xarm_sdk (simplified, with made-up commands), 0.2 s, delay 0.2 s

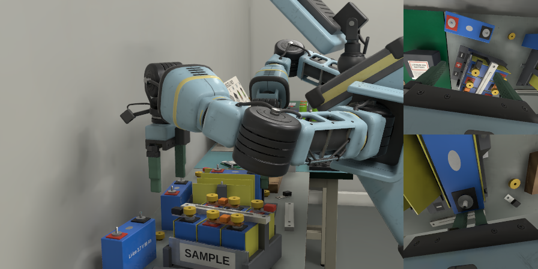R 377 -63 77, 0 0 -100, 18 -98 0, 16. L 457 403 204, 0 0 -100, 0 -100 0, 110. Base. Camera -34 1432 511, 37 -91 -18, -93 -37 -2
right.set_servo_cartesian([377.3, -63.1, 77.4, 179.9, 0.1, 10.3])
right.set_gripper_position(126)
left.set_servo_cartesian([456.8, 403.1, 204.4, 179.9, -0.1, 0.1])
left.set_gripper_position(850)
base.move(0.0, 0.0, 0.0)

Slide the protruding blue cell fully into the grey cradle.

right.set_servo_cartesian([393.6, -59.8, 77.0, 179.9, 0.0, 10.3])
left.set_servo_cartesian([457.3, 403.4, 204.0, 179.9, -0.1, 0.1])
base.move(-0.1, -0.2, 0.0)
